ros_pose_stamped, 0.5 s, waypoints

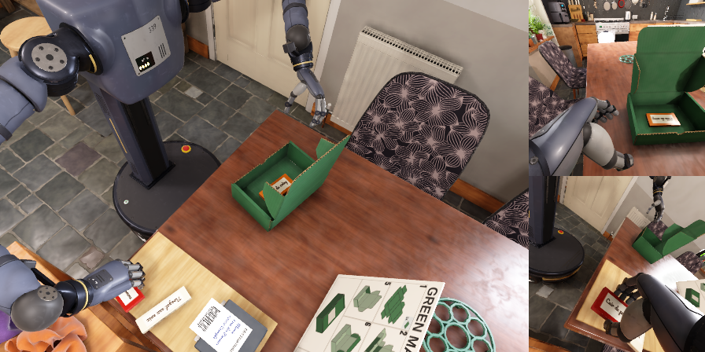R 423 -452 808, 0 0 -100, 8 100 0, 45, tips 16 18 124, 21 79 125, 4 77 125, -13 76 121, -27 75 110. L 494 203 888, 2 -57 -82, -100 -7 2, 75, tips 15 -2 124, 21 -92 126, 4 -92 125, -13 -92 122, -27 -93 108. Base. Camera 775 -443 1612, -28 47 -84, 81 59 6
right_pose: {position: {x: 0.4233, y: -0.4516, z: 0.8079}, orientation: {x: 0.040, y: 0.999, z: 0.001, w: 0.000}}
right_gripper: {position: 0.0450}
right_thumb: {thumb_x: 0.0160, thumb_y: 0.0178, thumb_z: 0.1241}
right_index: {index_x: 0.0207, index_y: 0.0785, index_z: 0.1252}
right_middle: {middle_x: 0.0036, middle_y: 0.0772, middle_z: 0.1251}
right_ring: {ring_x: -0.0129, ring_y: 0.0760, ring_z: 0.1214}
right_little: {little_x: -0.0274, little_y: 0.0750, little_z: 0.1095}
left_pose: {position: {x: 0.4944, y: 0.2031, z: 0.8877}, orientation: {x: 0.701, y: -0.646, z: 0.213, w: 0.213}}
left_gripper: {position: 0.0754}
left_thumb: {thumb_x: 0.0146, thumb_y: -0.0016, thumb_z: 0.1245}
left_index: {index_x: 0.0209, index_y: -0.0920, index_z: 0.1256}
left_middle: {middle_x: 0.0040, middle_y: -0.0919, middle_z: 0.1252}
left_ring: {ring_x: -0.0127, ring_y: -0.0921, ring_z: 0.1217}
left_little: {little_x: -0.0274, little_y: -0.0932, little_z: 0.1077}
base: {forward: 0.0000, left: 0.0000, turn_left: 0.000}

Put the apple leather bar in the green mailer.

right_pose: {position: {x: 0.4276, y: -0.4237, z: 0.8479}, orientation: {x: 0.296, y: 0.955, z: 0.002, w: 0.001}}
right_gripper: {position: 0.0308}
right_thumb: {thumb_x: 0.0139, thumb_y: 0.0338, thumb_z: 0.1211}
right_index: {index_x: 0.0207, index_y: 0.0702, index_z: 0.1242}
right_middle: {middle_x: 0.0039, middle_y: 0.0705, middle_z: 0.1238}
right_ring: {ring_x: -0.0127, ring_y: 0.0727, ring_z: 0.1208}
right_little: {little_x: -0.0273, little_y: 0.0748, little_z: 0.1095}
left_pose: {position: {x: 0.4939, y: 0.2039, z: 0.8870}, orientation: {x: 0.701, y: -0.646, z: 0.213, w: 0.213}}
left_gripper: {position: 0.0752}
left_index: {index_x: 0.0210, index_y: -0.0928, index_z: 0.1256}
left_middle: {middle_x: 0.0040, middle_y: -0.0918, middle_z: 0.1252}
left_ring: {ring_x: -0.0127, ring_y: -0.0923, ring_z: 0.1217}
left_little: {little_x: -0.0274, little_y: -0.0934, little_z: 0.1080}
base: {forward: 0.0002, left: 0.0000, turn_left: 0.000}
